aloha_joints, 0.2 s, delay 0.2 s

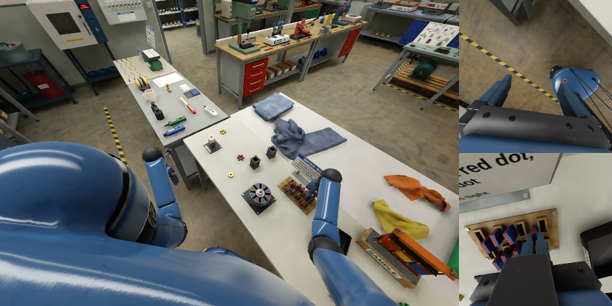R joints 3 25 69 0 -94 28, 583 -242 51, 0 0 -100, -51 -86 0, 9. L joints 47 5 111 1 -112 129, 342 495 131, 5 4 -100, -7 -100 -5, 94. Torso joints 792. Base. Camera 100 30 862, 57 25 -78, 40 -92 0
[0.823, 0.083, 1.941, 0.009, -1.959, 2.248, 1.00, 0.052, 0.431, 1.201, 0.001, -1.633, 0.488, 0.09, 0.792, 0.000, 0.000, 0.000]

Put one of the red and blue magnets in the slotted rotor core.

[0.823, 0.082, 1.941, 0.009, -1.959, 2.247, 1.00, 0.053, 0.426, 1.248, 0.001, -1.675, 0.487, 0.00, 0.793, 0.000, 0.000, 0.000]
